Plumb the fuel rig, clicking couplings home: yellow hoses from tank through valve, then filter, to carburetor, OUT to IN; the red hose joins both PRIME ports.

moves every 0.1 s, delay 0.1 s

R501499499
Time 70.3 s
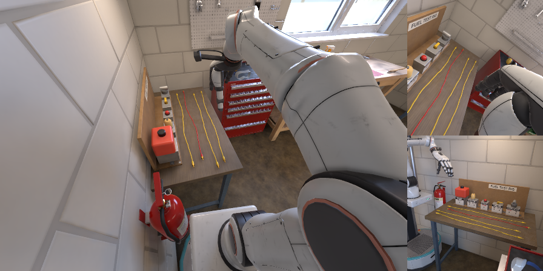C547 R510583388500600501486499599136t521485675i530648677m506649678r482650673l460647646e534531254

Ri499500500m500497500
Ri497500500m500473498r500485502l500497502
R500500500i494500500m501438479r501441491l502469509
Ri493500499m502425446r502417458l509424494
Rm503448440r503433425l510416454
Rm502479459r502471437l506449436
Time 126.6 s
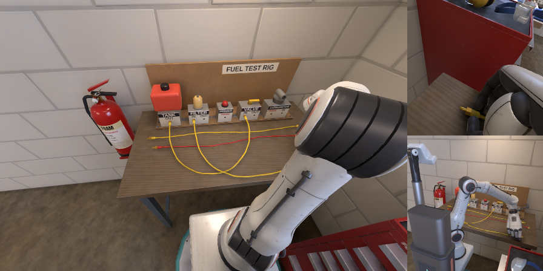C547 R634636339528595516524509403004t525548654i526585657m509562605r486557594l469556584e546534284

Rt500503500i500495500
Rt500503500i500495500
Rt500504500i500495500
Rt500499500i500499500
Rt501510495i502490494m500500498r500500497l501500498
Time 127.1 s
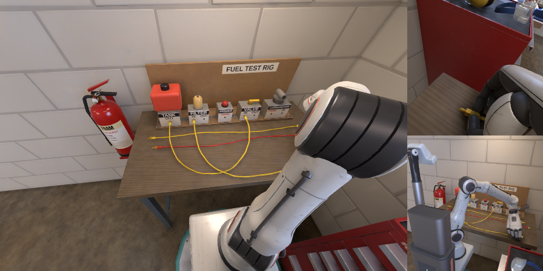C547 R634636339528595516524509403000t524551655i526579657m509562605r486557594l469556584e546534284

Rt503521489i505480487m500499495r500500496l501501496
Rt504528484i506475482r500500496
R499498499500499499500t503525486i505477484m500500495r500500496l501501496
R498490500501498496500t503522488i505478486m500500495r500500496l501501497
R494480502502495494500t502518491i504482489m500500496r500500496l501501497
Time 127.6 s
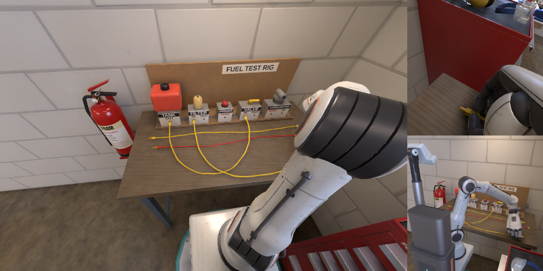C547 R634636339529594516525509404000t525552654i526578656m509561599r486557589l470557579e546534284

R486472506504488492500t502514493i503486492m500500496r500501496l500501497
R479469510505482492500m500500496r500501496l500500497
R471472516505478495500t502517492i503483490m500500496r500501496l500501497
R466478521504476499500t503520490i503480488m500501496r499501496l500501497
R464485524503477501500t503523487i502478485r499501497
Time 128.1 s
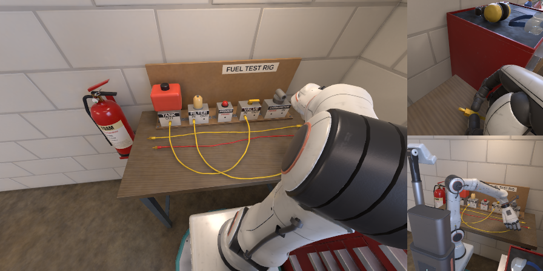C547 R624621346532589533553512416000t525552654i530578657m509561592r486558582l470559574e533531268

R462489526503476502500t504526485i503476483m500502498r499502498
R462493526502476503500t505528483i506473481m500502499
R462495526502476503500r500502499
R462498528502476503500r500502499
R462500528502476503500
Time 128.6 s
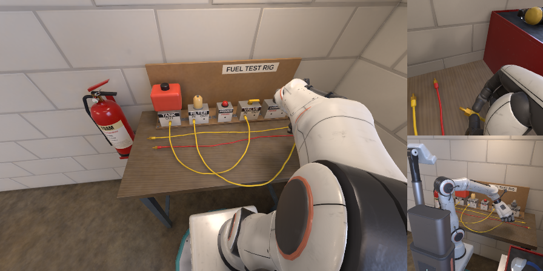C547 R602616360512588546584516447000t524552655i526578657m509564589r486560580l469559573e527531253

R462501530502475502500
R463502530502475502500
R464505532501475502500
R466507534501476502500
R469512537501476502500
